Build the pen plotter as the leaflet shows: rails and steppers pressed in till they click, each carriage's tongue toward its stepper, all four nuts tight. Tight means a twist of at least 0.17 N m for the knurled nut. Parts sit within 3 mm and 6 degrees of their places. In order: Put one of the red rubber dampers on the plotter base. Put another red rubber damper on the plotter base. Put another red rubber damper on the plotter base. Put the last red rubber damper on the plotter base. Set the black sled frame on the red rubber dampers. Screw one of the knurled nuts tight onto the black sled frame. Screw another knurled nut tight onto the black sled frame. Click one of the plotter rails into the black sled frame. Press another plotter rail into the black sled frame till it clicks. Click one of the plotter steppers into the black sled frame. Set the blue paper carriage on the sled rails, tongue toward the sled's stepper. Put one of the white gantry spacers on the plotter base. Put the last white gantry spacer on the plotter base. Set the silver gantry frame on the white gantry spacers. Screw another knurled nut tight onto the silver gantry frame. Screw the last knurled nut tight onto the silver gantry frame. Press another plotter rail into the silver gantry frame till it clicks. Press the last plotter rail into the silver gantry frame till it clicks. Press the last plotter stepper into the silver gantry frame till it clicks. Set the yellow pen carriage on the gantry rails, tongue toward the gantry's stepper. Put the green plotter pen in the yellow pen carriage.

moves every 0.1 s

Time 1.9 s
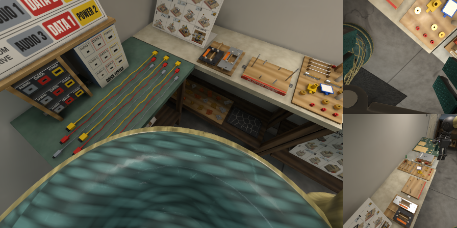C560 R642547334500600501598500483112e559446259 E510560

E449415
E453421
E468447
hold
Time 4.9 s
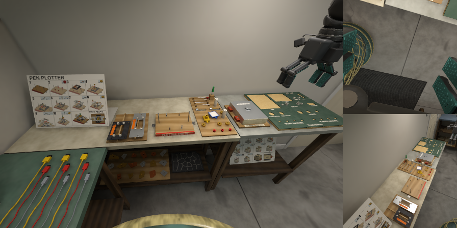C539 R617554358500600500600500504112e552453263 E497539

B543500501
B532500500
B516500500
R500498497
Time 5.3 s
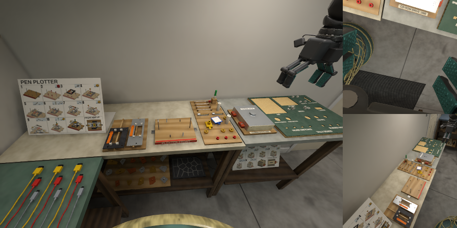C539 R617554358500600500600500504112e552453266 E497539

hold
hold
hold
hold
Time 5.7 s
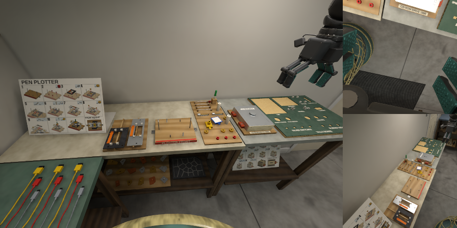C539 R617554358500600500600500504112e552453266 E497539

hold
hold
hold
R494501505500499500500e489502508
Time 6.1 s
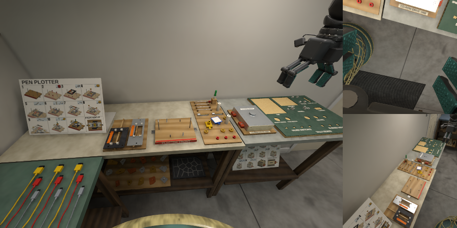C539 R617554358500600501600500504112e552453266 E497539

R486501510500497500500e478505515
R473502520500493500500e480505515
R464504528500489500500e488505512
R460510532500486500500e492505514
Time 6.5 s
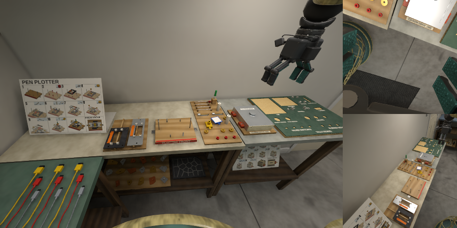C539 R605556368500600500599500517112e545455273 E497539

R459516532500485500500e495506516
R465526527500490501500e497506519
R475535519500495501500e498507521
R486538511e500507519
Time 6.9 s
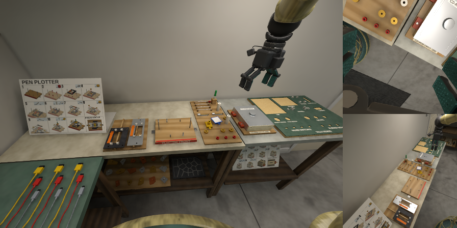C539 R592568378500600499595500530112e542458281 E497539

R493535505e502506515
R497526501501500500500e503504510
R499516500e503502506
Re502500502
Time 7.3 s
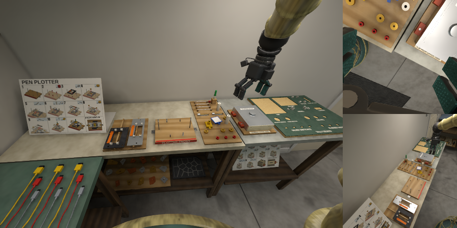C539 R591578379500600500595500530112e543460287 E497539

hold
R499500499
hold
R500500500
hold
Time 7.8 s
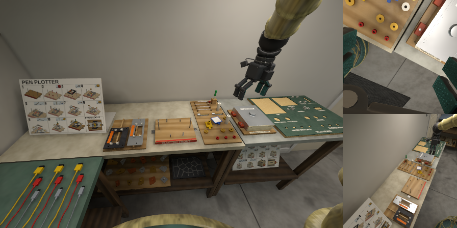C539 R591578379500600500595500530112e543460287 E497539

R499496499500500500460
R497489499500499500460
R485487495500499500460
R468492488500499500460
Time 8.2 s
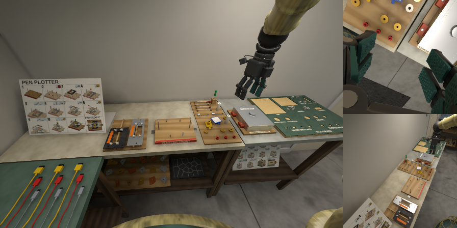C539 R586575378500600500595500531064e541459284 E497539

R456503482500498500460e472497480
R452516481500496500465e472499485
R459530484500495500500e481502495
R470543489500495501500e491505508
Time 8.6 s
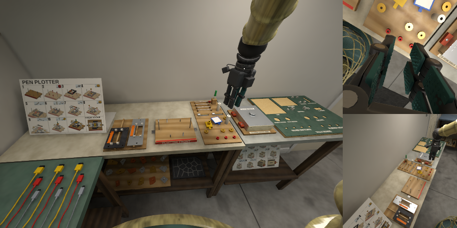C539 R568584371500600501593499536025e531459278 E497539

R480550492500496501500
R487550495
R491548496500498500500
R495546497
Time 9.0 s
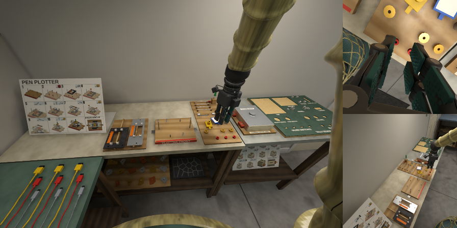C539 R562605368500600500592500540025e531462288 E497539

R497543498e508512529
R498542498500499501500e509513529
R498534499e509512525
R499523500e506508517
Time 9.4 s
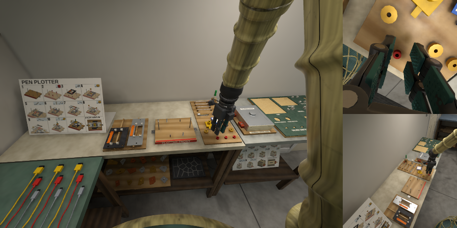C539 R561622368499600500591501541025e534468300 E497539

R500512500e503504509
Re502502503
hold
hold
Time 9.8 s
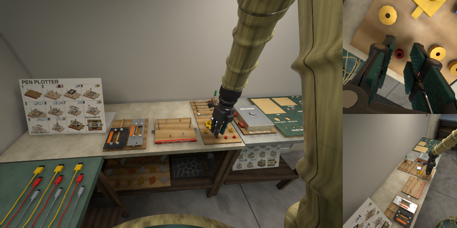C539 R561624368499600500591500541025e536469302 E497539

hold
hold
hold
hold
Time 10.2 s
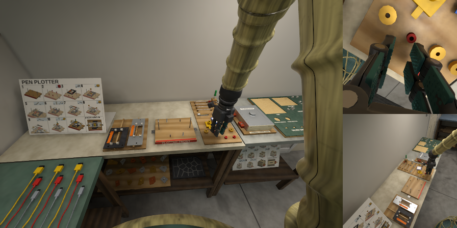C539 R561624368499600500591500541025e536469302 E497539

R500499501500505500500
R500498503500511500500
R501499508500517499500
R501500511500520499500
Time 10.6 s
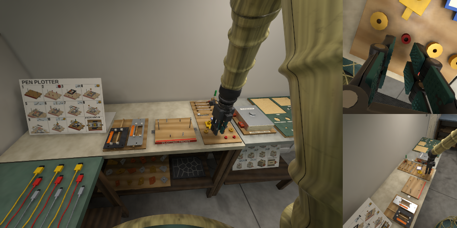C539 R562623371500600500597500522025e532470303 E497539

R501501508500517500500
R501502503500512500500
R501501501500507500500
hold
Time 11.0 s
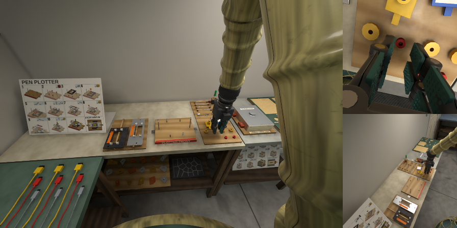C539 R562624372500600500600500507025e527473305 E497539

hold
hold
R499499500500495500500
R499498502500489500500
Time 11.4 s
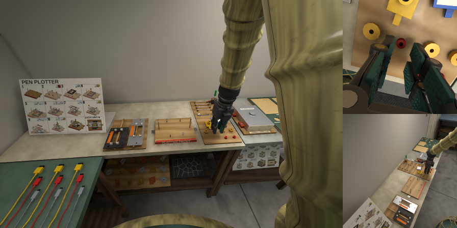C539 R562624372500600500599500512025e528473305 E497539

R499499505501483500500
R499500507501479500500
R499501505500482500500
R499501502500487500500e507499502
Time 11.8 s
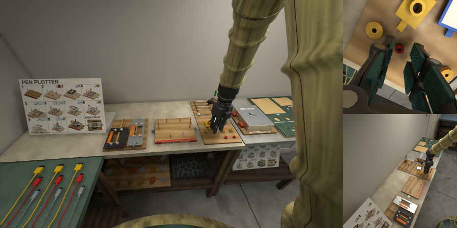C539 R562624374500600501593500537025e534471305 E497539

hold
R499499500500498500500
hold
R500500500
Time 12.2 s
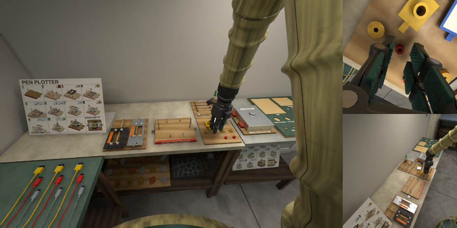C539 R562624375500600501591500541025e535471306 E497539

R500501499
R500508499
R500515500
R500517501
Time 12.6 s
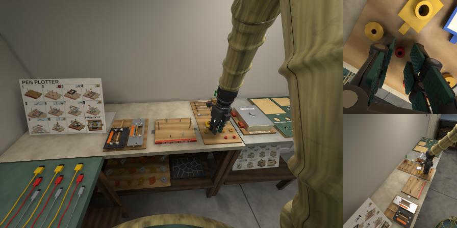C539 R562628375500600501591500541025e536473308 E497539

R500513500
R500506499
hold
hold
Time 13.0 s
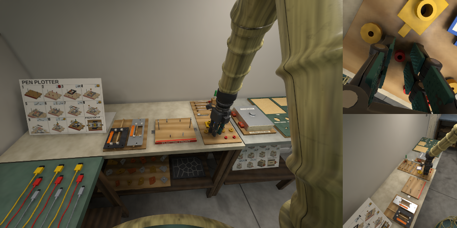C539 R562631375500600501591500541025e537474311 E497539

R499500500500500500475
hold
R500500500
hold
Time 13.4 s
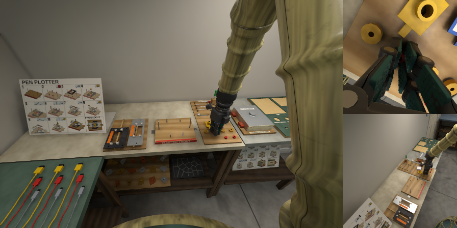C539 R562631375500600501591500541008e537474311 E497539

hold
hold
R499491500500499500500
R497481501500498500500
R488465504500495500500
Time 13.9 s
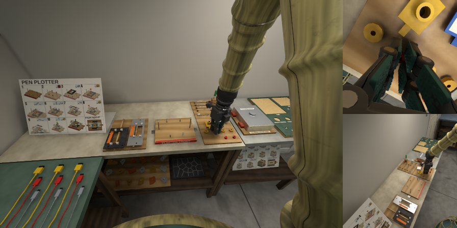C539 R561627375500600501591500542008e536473308 E497539

R476455507500492500500e479485469
R461455512500490500500
R449461516500489500500
R442470518499490500500e488495485
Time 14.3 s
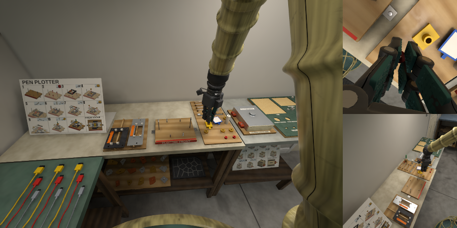C539 R546609380500600501584499554008e526467296 E497539

R438476519499490500500e503496493
R437480520500491501500e505499500
R437483520500491501500e502502505
R438486519500492501500e505504510
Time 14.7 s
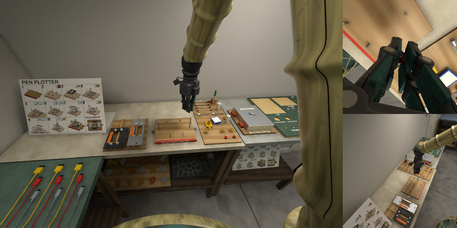C539 R519599388501600500575499566008e525467294 E497539

R442488519500493501500e504506513
R450490516500494502500e506506515
R457494513500494501500e502507515
R470499510501496501500
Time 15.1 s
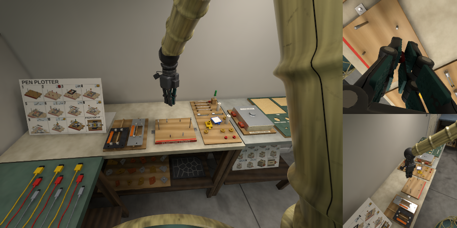C539 R497595395501600500569500573008e525470300 E497539

R483504505501497501500
R493503502
hold
hold
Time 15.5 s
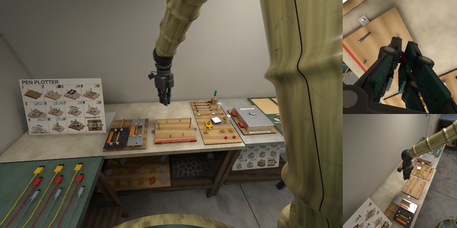C539 R493596397500600501567499574008e524471302 E497539

hold
R503504497
R506511495
R505526496
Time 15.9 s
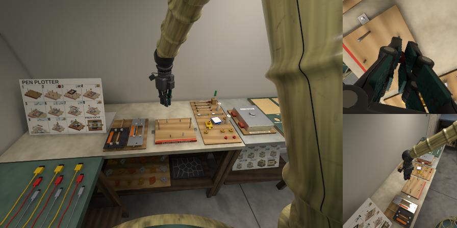C539 R494598396500600501567499574008e525471302 E497539

R503540498
R501545499
R501540499
R500529499500500500500
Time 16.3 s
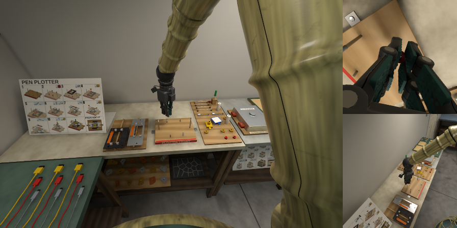C539 R495616395500600501567500574008e523478310 E497539

R500518500
R500508500
hold
hold
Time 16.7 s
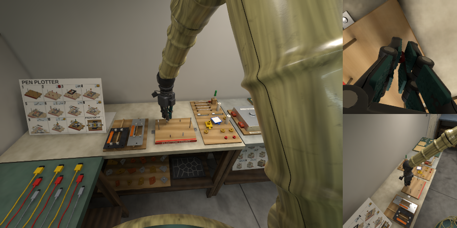C539 R495621395500600500567500574008e522480313 E497539

hold
R500503500
R500505500
R500506500
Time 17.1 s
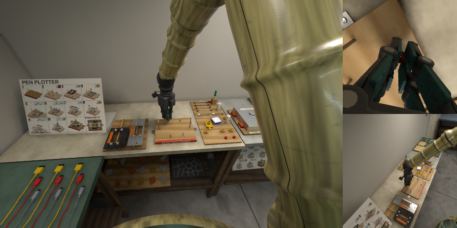C539 R495622395500600500567500574008e522480314 E497539

R500506500
R500504499
hold
hold
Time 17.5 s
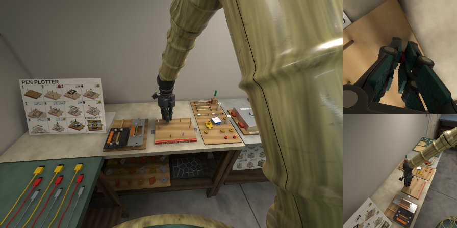C539 R495624395500600500567500574008e522481314 E497539

hold
R500506500
R500512500
R500513500
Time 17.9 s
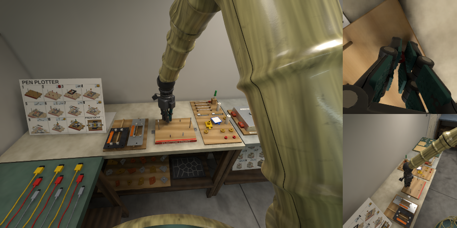C539 R495626395500600500567500574008e522482316 E497539

R500510500
R500505500
hold
hold
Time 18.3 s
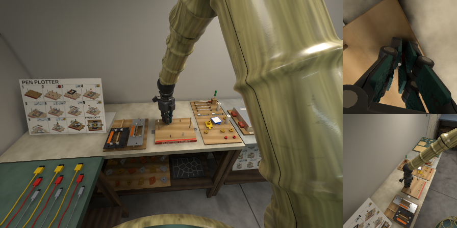C539 R495629395500600500567500574008e521484317 E497539

R500500500500500500517
hold
hold
hold
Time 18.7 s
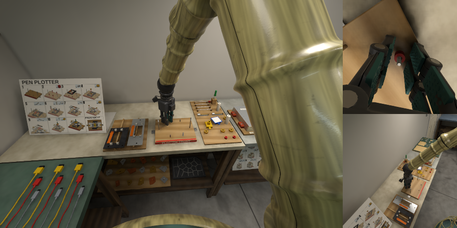C539 R495629395500600500567500574025e521484317 E497539

hold
hold
R500492499
R501483499500499500500
R507469497500497500500e508484482
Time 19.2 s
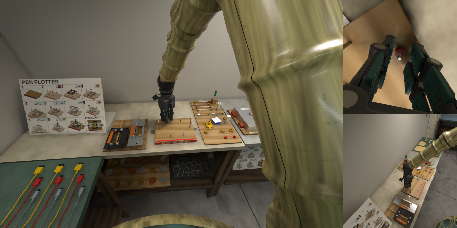C539 R495624395500600500566500575025e522482315 E497539

R516459494500494500500
R531456488500492500500
R545463483500491500500
R554476480500491500500
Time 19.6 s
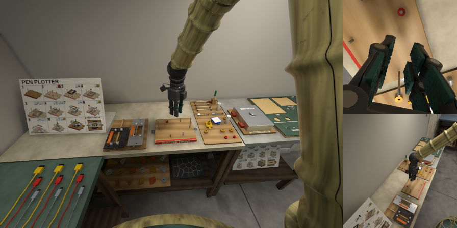C539 R508608390500600501558499582025e534471304 E497539

R558486479499491500500
R559494478499491499500
R560498478499490499500
R560501478500491499500
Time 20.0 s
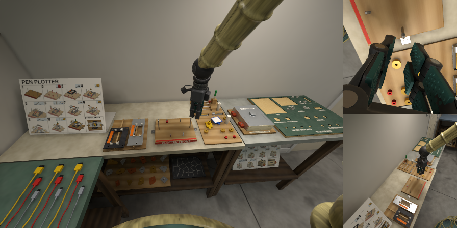C539 R536604379500600501544500590025e555464296 E497539

R559503478500492500500e541493484
R555507479499493500500
R552512480499493499500
R546519483500493499500
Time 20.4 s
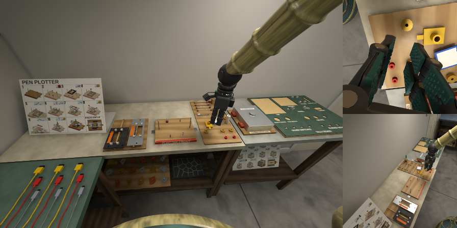C539 R557607371499600500535500594025e573462290 E497539

R538525486500494499500
R528530490500495499500
R517531493500497499500
R508525496
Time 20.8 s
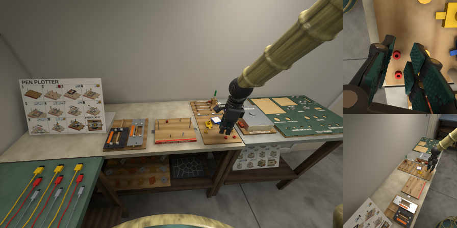C539 R570621366499600500528500596025e582466294 E497539

R503516498
R500507499
R499502500
hold
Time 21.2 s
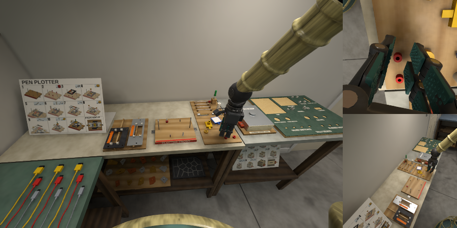C539 R570624366500600501528500596025e582468298 E497539

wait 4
R499499501
hold
hold
hold
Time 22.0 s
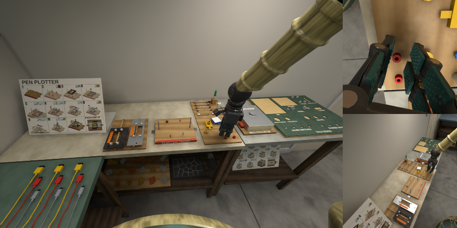C539 R570624366500600501528499596025e581468298 E497539

R500508499
R500515499
R500517500
R500514500
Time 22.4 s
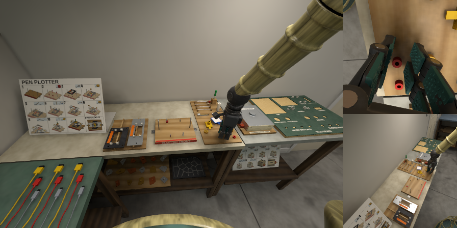C539 R570629366500600500528500596025e581470302 E497539

R500508499
hold
hold
hold
R499499500500500500475
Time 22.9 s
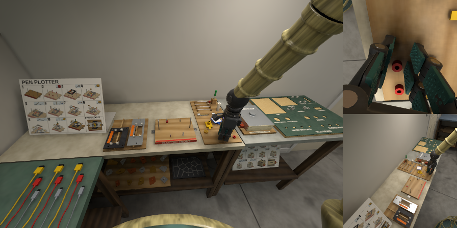C539 R570631366500600501528500596025e581471304 E497539

hold
hold
R500500500
hold
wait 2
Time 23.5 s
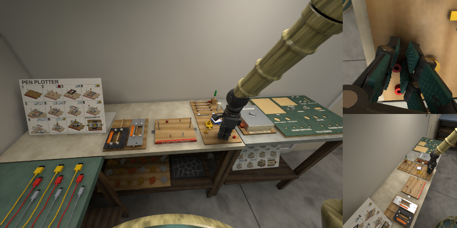C539 R570631366500600500528500596013e581471304 E497539

R498493500
R494486500500501500500
R478481501500503500500
R461481502500504500500
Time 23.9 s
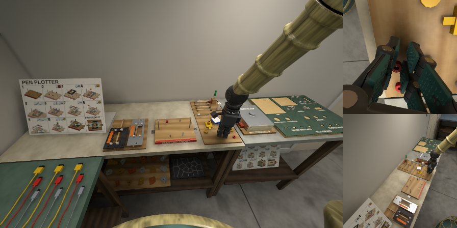C539 R566626366499600501530499595013e578469300 E497539

R448484503500505500500
R442488503499505500500
R444491502499504500500
R446494502500504501500
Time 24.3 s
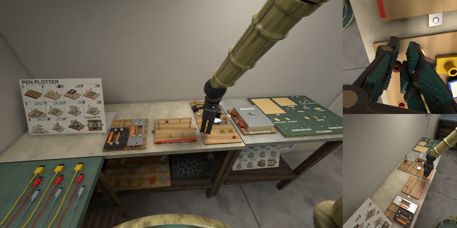C539 R543620368501600500536499593013e561466299 E497539

R446496502500504501500e464500501
R446497503500504501500e463502501
R453499503500503501500e469503502
R463501502500503501500
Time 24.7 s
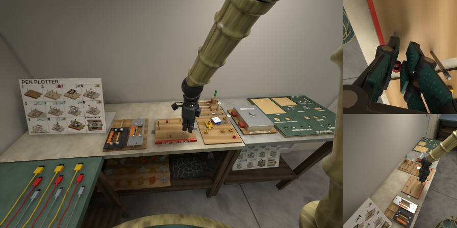C539 R521619369501600500542499591013e544466299 E497539

R476504501
R487506500500501501500
R495504500
R499501500
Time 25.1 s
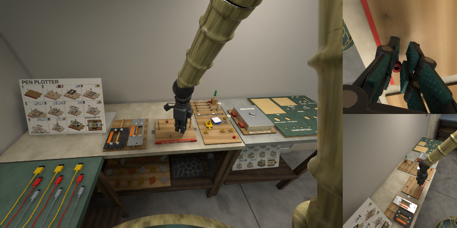C539 R513621369500600500544500590013e539468301 E497539

hold
hold
R499501500
R499502500
